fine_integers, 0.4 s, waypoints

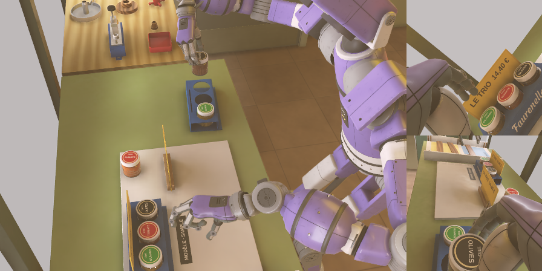R 414 -370 195, -33 17 -93, 45 89 0, 51, tips 15 13 124, 23 79 126, 6 78 125, -10 43 56. L 520 277 168, 42 7 -91, -86 35 -37, 76, tips 15 -1 125, 24 -92 125, 6 -93 126, -10 -40 66. Base. Camera 584 834 1069, -11 -69 -72, -99 15 1
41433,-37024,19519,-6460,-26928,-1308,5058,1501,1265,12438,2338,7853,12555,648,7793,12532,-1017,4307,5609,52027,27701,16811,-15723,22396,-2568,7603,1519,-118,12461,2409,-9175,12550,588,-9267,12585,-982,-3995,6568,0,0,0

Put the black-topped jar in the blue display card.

40385,-39143,13000,-5706,-27022,-1181,3548,1801,4702,11591,2174,6144,12263,551,6179,12074,-1016,4287,5615,52016,27692,16865,-15718,22382,-2568,7634,1530,-53,12455,2407,-9193,12548,585,-9286,12586,-981,-4012,6498,-11,1,0
